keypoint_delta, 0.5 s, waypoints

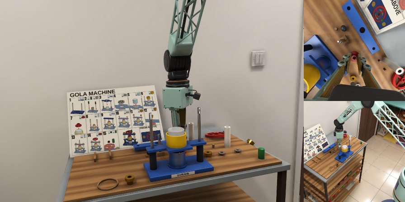R 94 344 872, 0 100 0, 49 0 87, 26. Base. Camera 1270, -1 18 98, 100 6 0

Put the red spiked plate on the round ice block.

R499486499506501511494501491 B500500500
